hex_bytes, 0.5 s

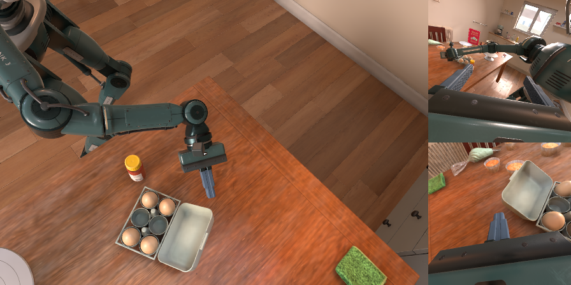R 50 691 199, 26 56 -79, -95 -1 -32, 0. L -123 405 801, -40 8 -91, -91 -11 39, 110. Camera 766, 8 89 44, 100 -9 0

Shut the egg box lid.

7A47FF9E0800800800FFF800800801800800800000
